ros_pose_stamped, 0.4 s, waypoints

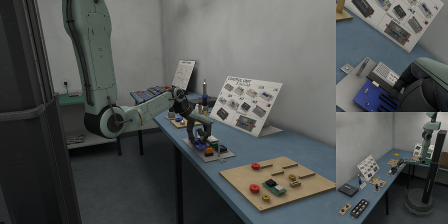R 481 235 838, 1 0 -100, 100 8 1, 21, tips 20 28 149, 20 84 150, 8 52 89, -13 48 79. Base. Camera 121 -662 1255, 22 93 -27, 97 -25 -5
pose: {position: {x: 0.4810, y: 0.2354, z: 0.8377}, orientation: {x: 0.678, y: 0.735, z: 0.005, w: 0.004}}
gripper: {position: 0.0207}
thumb: {thumb_x: 0.0196, thumb_y: 0.0284, thumb_z: 0.1489}
index: {index_x: 0.0198, index_y: 0.0843, index_z: 0.1503}
middle: {middle_x: 0.0082, middle_y: 0.0521, middle_z: 0.0885}
ring: {ring_x: -0.0135, ring_y: 0.0481, ring_z: 0.0788}
base: {forward: 0.0000, left: 0.0000, turn_left: 0.000}

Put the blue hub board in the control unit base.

pose: {position: {x: 0.4817, y: 0.2327, z: 0.8516}, orientation: {x: 0.678, y: 0.735, z: 0.006, w: 0.004}}
gripper: {position: 0.0224}
thumb: {thumb_x: 0.0196, thumb_y: 0.0268, thumb_z: 0.1488}
index: {index_x: 0.0201, index_y: 0.0843, index_z: 0.1503}
middle: {middle_x: 0.0074, middle_y: 0.0528, middle_z: 0.0898}
ring: {ring_x: -0.0135, ring_y: 0.0480, ring_z: 0.0794}
